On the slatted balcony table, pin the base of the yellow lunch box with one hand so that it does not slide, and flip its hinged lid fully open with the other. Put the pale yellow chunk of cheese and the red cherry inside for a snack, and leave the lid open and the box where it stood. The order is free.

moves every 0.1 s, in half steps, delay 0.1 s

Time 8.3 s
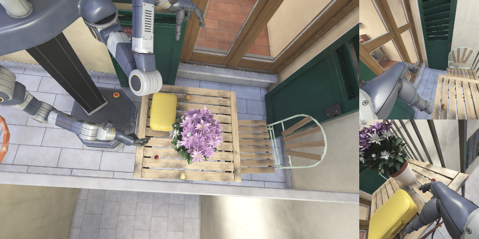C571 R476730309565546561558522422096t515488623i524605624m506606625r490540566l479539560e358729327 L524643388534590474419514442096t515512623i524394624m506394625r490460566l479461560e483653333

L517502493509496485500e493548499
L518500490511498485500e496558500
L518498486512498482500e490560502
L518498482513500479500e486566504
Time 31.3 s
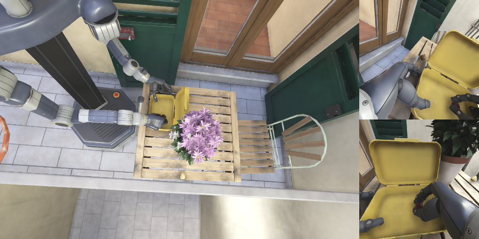C571 R501748334530582549591492458011t515531624i523553624m506561626r490543556l478542551e385725322 L503748365537553424415486449080t515501624i524406625m506406625r490460566l478461560e410700446

R497506499t499506498i500501500
R497504499
Rt499508498i500499500
Rt499509497i500498499m500494497
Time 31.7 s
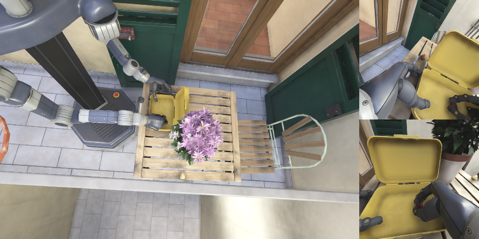C571 R501749334530582548590492458011t515531624i523553624m506561625r490543556l478541551e385725322 L503748365537553424415486449080t515501624i524406625m506406625r490460566l478461560e410700446

R498498501500500500500m500493497
Ri499498499
Rt499510498i499498500m499492497
R499498498
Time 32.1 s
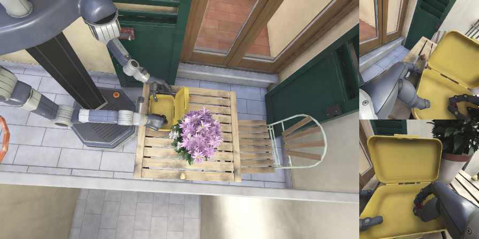C571 R501749334530582548590492458010t515532624i523552624m507561625r490543556l478541551e385725322 L503748364537553424415486449080t515501624i524406625m506406625r490460566l478461560e410700446

hold
Rt500505498i500499499m500496498 L498496501t500496500i500505500m500505500
Rt500500499i500500499m501500500 L498494501
Rt500498500i500502500m501502500 L497490499500498500500t500496500i500505500m500505500
